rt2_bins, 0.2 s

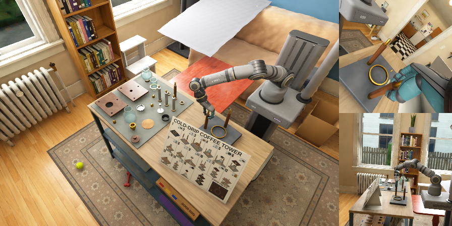R 455 -200 153, 0 0 -100, -1 100 0, 18, tips 12 23 104, 17 53 105, 3 53 105. Base. Camera 1162 181 1063, -47 -46 -75, -70 72 -1

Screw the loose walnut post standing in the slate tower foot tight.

0 129 128 128 128 128 104 221 128 127 128 128 128 129 128 126 128 128 128 128
